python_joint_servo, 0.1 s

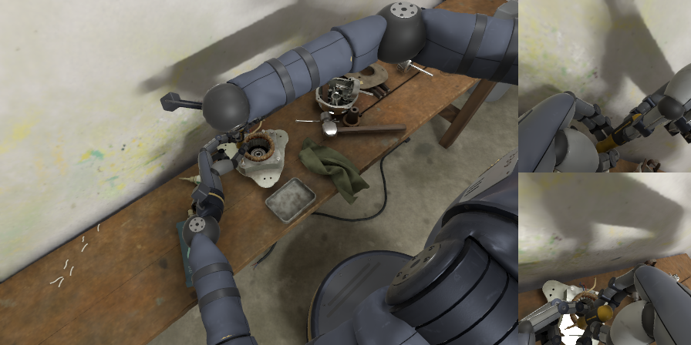R joints 87 -21 -94 57 58 -110 126, 533 138 193, 3 0 -100, 62 -79 2, 14, tips 15 32 124, 24 61 126, 6 60 125, -10 43 56, -22 42 51. L joints 10 42 -26 95 134 -27 -8, 537 143 149, 6 -100 -7, -100 -5 -3, 14, tips 15 -32 124, 23 -61 125, 6 -60 125, -10 -40 62, -21 -39 56. Torso joints 624. Base. Camera 137 405 783, 41 -33 -85, -66 -75 -3
right.servo_j([1.516, -0.369, -1.636, 0.999, 1.016, -1.913, 2.207])
right.gripper.move(0.014)
right.move_thumb(0.015, 0.032, 0.124)
right.move_index(0.024, 0.061, 0.126)
right.move_middle(0.006, 0.060, 0.125)
right.move_ring(-0.010, 0.043, 0.056)
right.move_little(-0.022, 0.042, 0.051)
left.servo_j([0.175, 0.727, -0.451, 1.659, 2.344, -0.475, -0.136])
left.gripper.move(0.014)
left.move_thumb(0.015, -0.032, 0.124)
left.move_index(0.023, -0.061, 0.125)
left.move_middle(0.006, -0.060, 0.125)
left.move_ring(-0.010, -0.040, 0.062)
left.move_little(-0.021, -0.039, 0.056)
torso.move(0.624)
base.move(0.000, 0.000, 0.000)

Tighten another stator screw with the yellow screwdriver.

right.servo_j([1.516, -0.368, -1.636, 1.000, 1.016, -1.913, 2.207])
right.gripper.move(0.000)
right.move_thumb(0.017, 0.043, 0.121)
right.move_index(0.023, 0.055, 0.124)
right.move_middle(0.006, 0.056, 0.123)
left.gripper.move(0.000)
left.move_thumb(0.016, -0.043, 0.121)
left.move_index(0.023, -0.056, 0.124)
left.move_middle(0.006, -0.053, 0.122)
left.move_ring(-0.010, -0.040, 0.059)
left.move_little(-0.021, -0.040, 0.054)
